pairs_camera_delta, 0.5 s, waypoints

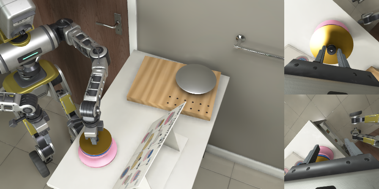R -417 166 1337, 2 64 77, -63 -59 51, 82. L -207 190 1394, 0 64 77, 4 -77 64, 37. Base. Camera 1307, -1 -64 -77

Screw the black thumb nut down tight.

R: position x=+0 y=+0 z=+0 | L: position x=+0 y=+0 z=-1 rotation rx=-0.1 ry=-42.9 rz=-51.7 | base forward=+0 left=+0 turn_left=+0.0
